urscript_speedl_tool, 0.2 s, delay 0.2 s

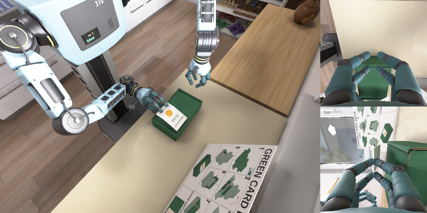R -16 580 351, 78 0 -62, 0 100 0, 0, tips 19 -5 131, 19 6 130, -19 6 131, -19 -5 131. L 144 576 490, 0 100 0, 79 0 -61, 14, tips 19 15 131, 19 -15 131, -19 -15 131, -19 14 131. Base. Camera 1443, -4 85 53, 100 5 0

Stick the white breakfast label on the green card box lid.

speedl(in_tool([-0.011, 0.001, -0.006, 0.00, 0.00, 0.00]), a=5) # right
rq_move(255) # right
set_thumb([0.000, 0.000, 0.000]) # right
set_index([0.000, 0.000, 0.000]) # right
set_middle([0.000, 0.000, 0.000]) # right
set_ring([0.000, 0.000, 0.000]) # right
speedl(in_tool([0.000, 0.000, 0.000, 0.00, 0.00, 0.00]), a=5) # left
rq_move(224) # left
set_thumb([0.000, 0.000, 0.000]) # left
set_index([0.000, 0.000, 0.000]) # left
set_middle([0.000, 0.000, 0.000]) # left
set_ring([0.000, 0.000, 0.000]) # left
set_base([0.000, 0.000, 0.00])
